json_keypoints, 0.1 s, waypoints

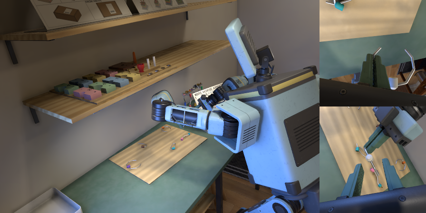R 485 125 243, 49 60 -63, 80 -2 60, 36. L 530 197 172, -29 -29 -91, 7 -96 29, 3. Base. Camera -618 926 916, 81 -42 -40, -50 -86 -12
{"right": {"points": [425.7, 53.0, 318.2, 462.2, 126.0, 225.9, 506.8, 124.7, 259.5]}, "left": {"points": [564.1, 232.1, 281.4, 530.4, 185.7, 175.4, 528.8, 207.9, 168.7]}, "base": [0.0, 0.0, 0.000]}

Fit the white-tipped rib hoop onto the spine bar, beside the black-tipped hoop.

{"right": {"points": [424.7, 50.8, 318.1, 461.3, 124.0, 225.9, 505.8, 122.7, 259.5]}, "left": {"points": [563.4, 230.9, 281.5, 529.7, 186.3, 174.9, 528.2, 205.4, 169.2]}, "base": [6.2, -26.3, 0.041]}
